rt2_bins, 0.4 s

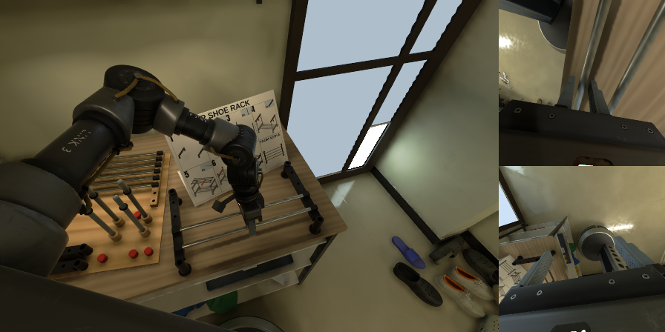R 382 -420 394, 0 0 -100, -84 -54 0, 110. L 418 79 69, -26 -15 -95, 82 48 -30, 24. Head 13 49. Camera 126 17 704, 64 14 -76, 22 -98 0

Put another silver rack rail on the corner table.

0 128 128 128 128 128 128 0 129 129 133 128 128 128 198 128 128
